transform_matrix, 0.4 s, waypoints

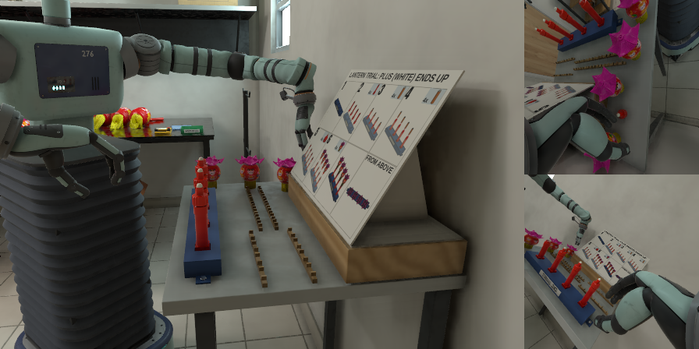R 622 -247 958, -2 45 -89, 47 79 39, 30, tips 13 18 105, 18 60 105, 4 61 105. L 566 426 896, 11 49 -87, -26 85 45, 36, tips 13 -15 105, 18 -63 105, 4 -64 105. Base. Camera 1096 -492 1107, -58 76 -28, 79 61 0
right matrix: -0.881 0.473 -0.018 0.622 0.415 0.791 0.449 -0.247 0.226 0.388 -0.894 0.958; gripper: 0.030; thumb: 0.013 0.018 0.105; index: 0.018 0.060 0.105; middle: 0.004 0.061 0.105
left matrix: -0.958 -0.264 0.115 0.566 -0.177 0.855 0.488 0.426 -0.227 0.447 -0.865 0.896; gripper: 0.036; thumb: 0.013 -0.015 0.105; index: 0.018 -0.063 0.105; middle: 0.004 -0.064 0.105
base: 0.000 0.000 0.000

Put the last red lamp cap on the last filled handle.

right matrix: -0.881 0.472 -0.018 0.622 0.415 0.792 0.447 -0.246 0.226 0.387 -0.894 0.958; thumb: 0.013 0.017 0.105; middle: 0.004 0.060 0.105
left matrix: -0.791 -0.611 0.007 0.587 -0.610 0.790 0.068 0.403 -0.048 0.050 -0.998 0.885; gripper: 0.037
